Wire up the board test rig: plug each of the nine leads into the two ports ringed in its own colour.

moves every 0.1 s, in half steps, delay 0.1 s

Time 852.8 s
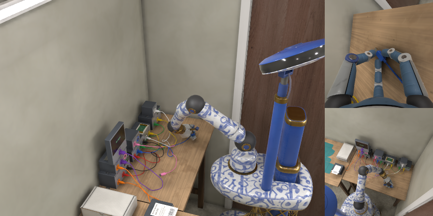C533 R537833690549567556456575450016t500484647i515506647m485506646e534728612

R500506500t500505500i495500500m505500500
R502506499t500505500i499503500m500503500
R503506501t500505500
Rt500503498i494501498m505501498
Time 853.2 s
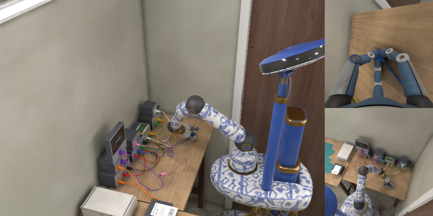C533 R537834690549567556456575450010t500490647i513504646m486504646e534729612

Rt500508495i487496494m513496494
Rt500513491i480492489m520492489
Rt500515491i478491487m522492488
R500504500
Ri479492488
Rt500513493
R500496500
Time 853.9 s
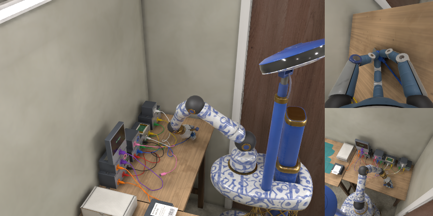C533 R537834690549566556456575450006t500492645i512502645m488503645e534729612

R500488500
R499480498i478492487
R496476495t500510495i477492486m522492487
R494472494e511484488
